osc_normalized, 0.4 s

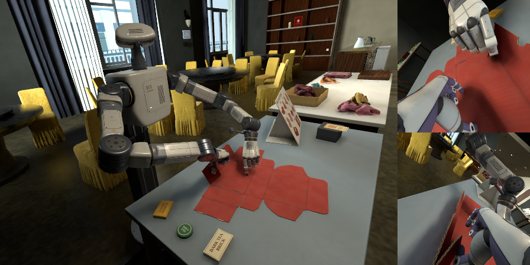R 480 -43 51, 1 21 -98, 4 98 21, 27, tips 16 17 106, 16 76 108, 6 43 74, -10 40 66, -21 39 59. L 593 47 16, 1 -1 -100, -26 97 -1, 49, tips 15 -1 124, 15 -87 125, 6 -44 73, -9 -41 64, -21 -39 58. Base. Camera 830 -784 597, -47 79 -40, 87 48 -8

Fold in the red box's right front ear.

[0.099, -0.054, 0.018, 0.002, -0.008, -0.107, 0.43, 0.000, 0.000, 0.000, 0.000, 0.000, 0.000, 0.000, 0.000, 0.000, 0.000, 0.000, 0.000, 0.000, 0.000, 0.000, 0.000, 0.000, 0.000, 0.000, 0.000, 0.000, 0.02, 0.000, 0.000, 0.000, 0.000, 0.000, 0.000, 0.000, 0.000, 0.000, 0.000, 0.000, 0.000, 0.000, 0.000, 0.000, 0.000, 0.000, 0.000]
